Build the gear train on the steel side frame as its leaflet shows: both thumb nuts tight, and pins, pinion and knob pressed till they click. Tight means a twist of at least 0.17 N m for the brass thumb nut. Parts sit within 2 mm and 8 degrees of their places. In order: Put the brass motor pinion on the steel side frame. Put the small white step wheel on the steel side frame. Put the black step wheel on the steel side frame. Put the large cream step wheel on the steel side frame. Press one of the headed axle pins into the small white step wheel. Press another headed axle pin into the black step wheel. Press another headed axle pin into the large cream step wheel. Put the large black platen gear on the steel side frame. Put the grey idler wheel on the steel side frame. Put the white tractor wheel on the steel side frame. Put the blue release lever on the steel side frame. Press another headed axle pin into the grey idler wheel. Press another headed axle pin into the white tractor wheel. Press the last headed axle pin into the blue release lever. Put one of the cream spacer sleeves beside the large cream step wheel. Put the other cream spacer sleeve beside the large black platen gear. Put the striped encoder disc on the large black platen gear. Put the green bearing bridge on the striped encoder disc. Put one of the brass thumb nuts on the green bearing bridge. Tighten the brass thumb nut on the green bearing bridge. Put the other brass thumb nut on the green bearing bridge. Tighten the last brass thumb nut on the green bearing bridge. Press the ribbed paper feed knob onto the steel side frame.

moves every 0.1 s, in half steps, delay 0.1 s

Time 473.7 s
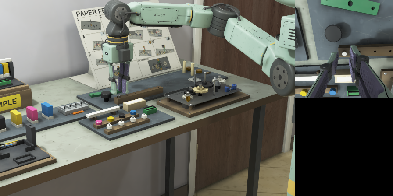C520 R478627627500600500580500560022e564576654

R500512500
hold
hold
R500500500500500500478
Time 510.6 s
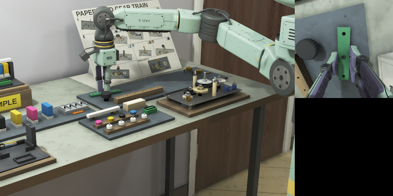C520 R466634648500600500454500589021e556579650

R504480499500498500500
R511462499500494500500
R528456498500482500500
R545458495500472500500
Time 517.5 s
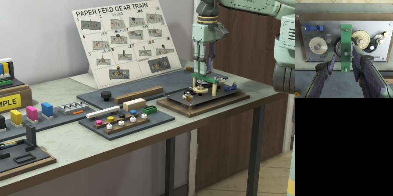C520 R549611643500600500423500436033e635574658

R504456583e506472487
R504480595500498500500e497500501
R505498600e493514508
R506508602502498501500e491518510
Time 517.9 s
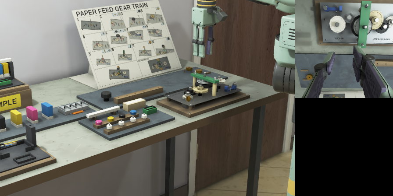C520 R550602662500600499424500435036e636567655

R505514600e488518511
R504518602503498499500e484516512
R504520602503496499500
R504522602
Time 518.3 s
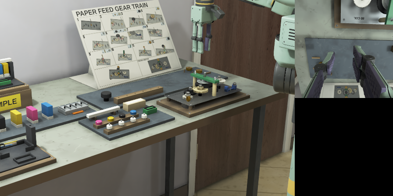C520 R551605684500600499425500434036e634571658

R504522602502498501500
R503534593
R502552582
R501566563
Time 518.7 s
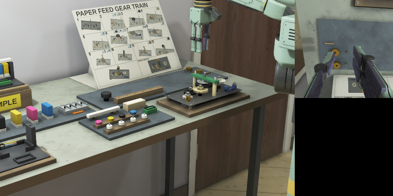C520 R552610703500600499426499433036e627575661

R502576542502498501500
R500568519
R500550508
R499530502
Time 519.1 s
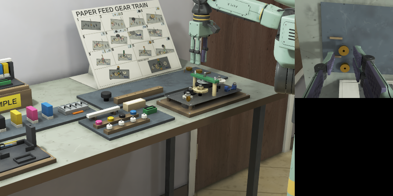C520 R552625712500600499427499432036e625582663

R498512499
hold
hold
hold
R500514500
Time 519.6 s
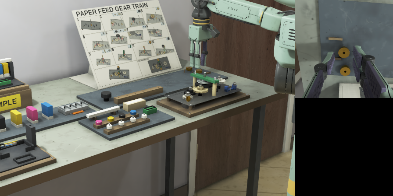C520 R552628713500600500427500432036e626584663

R500526500
R500528500
R500522500
R500514500
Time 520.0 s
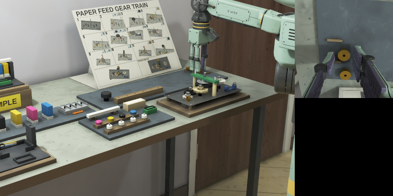C520 R552632713500600500427500432036e626586663

hold
hold
R501500498502500501464
hold
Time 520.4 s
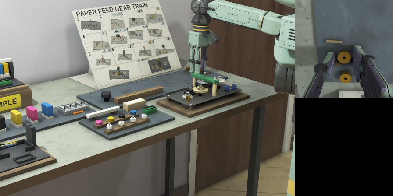C520 R552634713500600500427500432036e627587663

R500500500
hold
hold
hold
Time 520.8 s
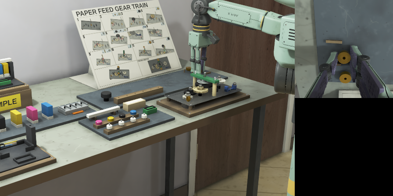C520 R552634712500600500427500432024e627587663

hold
hold
R500496500
R501480498
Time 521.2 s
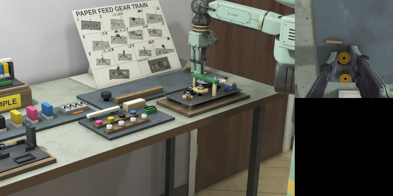C520 R552634712500600500427500432023e627587663

R500460492500498500500
R501442469500492500500
R503436444498486499500
R505444424499482497500
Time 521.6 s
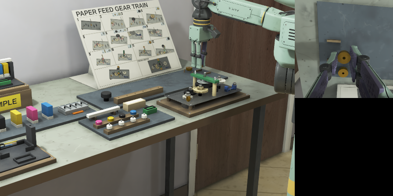C520 R552626709499600501428500430023e628583662

R504458407498480499500e536456478
R505474401498478499500e539456474
R506480399498476499500e536476480
R505484397498476499500e530488484
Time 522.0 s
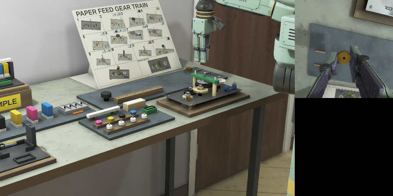C520 R553616691500600501439501421023e636575658

R505484397498476499500
R504484399498476499500
R504484399496476501500
R504484399496476501500
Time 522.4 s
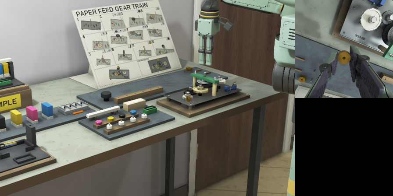C520 R554613669500600502455501411023e642572655

R505484397498476499500
R504484399498478499500e500484494
R504486405498478499500e497484495
R503494421498482499500e494488498
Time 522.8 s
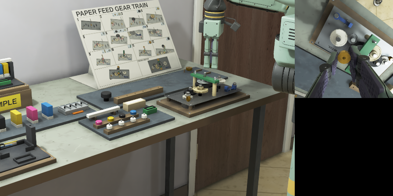C520 R555610649500600501469501405023e643570653

R502502438498486499500
R502510461498490499500
R501516477
R499512489497498501500
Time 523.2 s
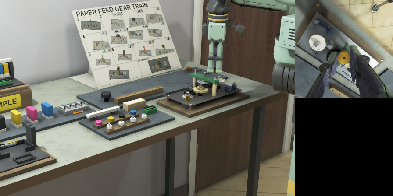C520 R556609633500600501481501402023e642568653

R499504497
hold
hold
R500504500
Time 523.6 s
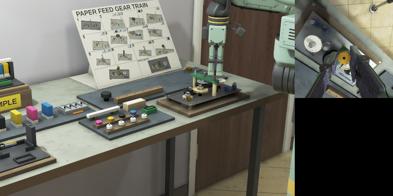C520 R556611632500600500482500402023e642570653

R500506500
R500508500
R500508500
R500508500
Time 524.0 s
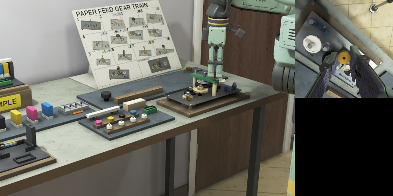C520 R556612632500600500482500402023e642570654

R500508500
R500508500
R500508500
hold
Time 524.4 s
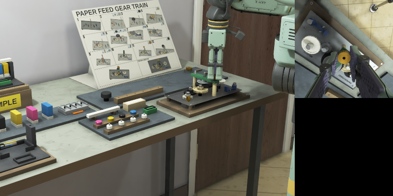C520 R556614632500600500482500402023e642571654

hold
R500502500500528500500
R500502500500558500500
R500502500500582500500e513450471
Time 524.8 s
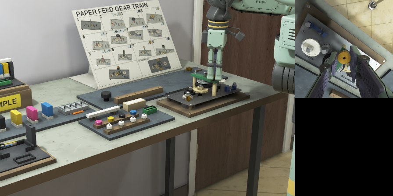C520 R556614632500600500469500405023e643570653

R500502500501602498500e509460478
R500502500500612500500e502488492
R500502500500612500500e501496498
R500502500500612500500e499494497
